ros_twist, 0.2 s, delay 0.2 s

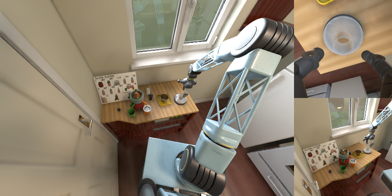R 717 -48 149, -1 1 -100, 100 -3 -1, 76, tips 0 -51 176, 30 125 157, 0 49 178, -30 124 157. Camera 13 216 920, 59 10 -80, 17 -99 0

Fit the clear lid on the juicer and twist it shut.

twist: {linear: {x: -0.001, y: -0.001, z: -0.090}, angular: {x: 0.00, y: 0.00, z: 0.00}}
gripper: {position: 0.065}
thumb: {thumb_x: 0.000, thumb_y: 0.009, thumb_z: 0.000}
index: {index_x: 0.000, index_y: 0.000, index_z: 0.000}
middle: {middle_x: 0.000, middle_y: -0.011, middle_z: 0.000}
ring: {ring_x: 0.000, ring_y: 0.000, ring_z: 0.000}
